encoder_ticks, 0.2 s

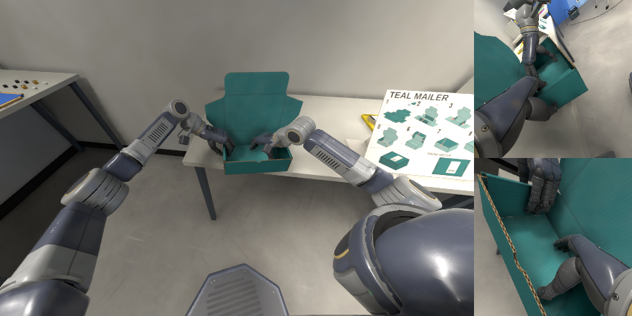R joints 64 67 -82 100 61 -63 10, 528 -238 797, 3 0 -100, 92 38 3, 96, tips 16 -8 122, 21 106 124, 4 106 125, -13 106 122, -28 105 102. L joints 3 75 -63 44 99 -78 -67, 561 -74 818, -2 -10 -99, 18 98 -11, 9, tips 16 -49 121, 20 -72 124, 5 -73 124, -12 -74 121, -27 -88 110. Torso joints 435. Base. Camera 109 -21 1295, 65 -17 -74, -25 -97 0
2779,2808,1117,3187,2743,1329,2163,96,16,-8,122,21,106,124,4,106,125,-13,106,122,-28,105,102,2084,2899,1329,2550,3177,1160,1288,9,16,-49,121,20,-72,124,5,-73,124,-12,-74,121,-27,-88,110,435,0,0,2048

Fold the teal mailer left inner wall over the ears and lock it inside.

2771,2809,1114,3176,2750,1323,2161,96,16,-8,122,21,106,124,5,108,126,-13,107,122,-28,105,102,2094,2892,1338,2551,3185,1157,1276,0,19,-72,107,20,-57,120,5,-68,123,-12,-71,121,-27,-88,110,435,0,0,2048
